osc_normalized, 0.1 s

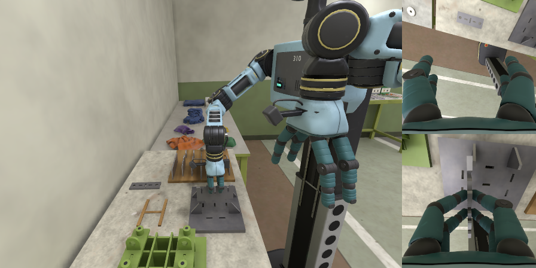R 404 26 124, -1 -3 -100, -16 -99 3, 0, tips 19 -7 130, 19 8 131, -19 8 131, -19 -7 131. L 343 382 392, 0 0 -100, 0 -100 0, 112, tips 19 66 131, 19 -66 131, -19 -66 131, -19 66 131. Base. Camera 587 637 583, -20 -92 -35, -97 23 -3

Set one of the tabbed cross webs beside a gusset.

[0.002, 0.010, -0.073, 0.008, 0.000, -0.013, 1.00, 0.000, 0.000, 0.000, 0.000, 0.000, 0.000, 0.000, 0.000, 0.000, 0.000, 0.000, 0.000, 0.000, 0.000, 0.000, 0.000, 0.000, 0.000, -1.00, 0.000, 0.000, 0.000, 0.000, 0.000, 0.000, 0.000, 0.000, 0.000, 0.000, 0.000, 0.000, 0.000, 0.000, 0.000]
